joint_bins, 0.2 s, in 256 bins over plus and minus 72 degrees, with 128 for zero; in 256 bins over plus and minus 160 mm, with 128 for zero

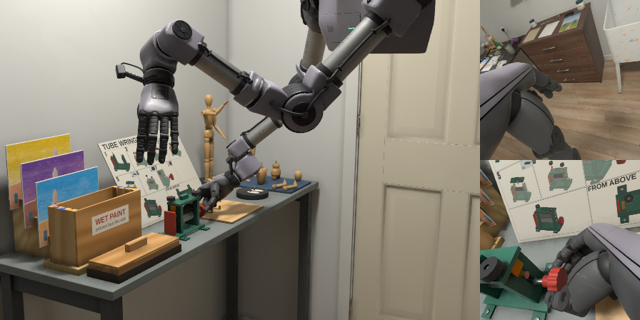R joints -15 36 58 138 -23 -31, 335 -476 50, 52 63 -58, 65 -73 -21, 32, tips 14 23 124, 22 69 125, 5 70 126, -12 43 56, -28 40 50. L joints 34 -12 91 131 108 -113, 596 196 372, 12 -2 -99, -13 -99 0, 96, tips 15 12 123, 26 -105 124, 5 -106 125, -16 -106 122, -40 -102 103. Torso joints 686. Base. Camera 759 1427 601, -28 -94 -20, -96 28 0

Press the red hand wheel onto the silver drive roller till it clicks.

128 127 130 125 130 131 46 128 128 128 128 128 128 128 128 128 128 128 128 128 128 128 128 128 128 128 128 128 255 128 128 128 128 128 128 128 128 128 128 128 128 128 128 128 128 128 128 128
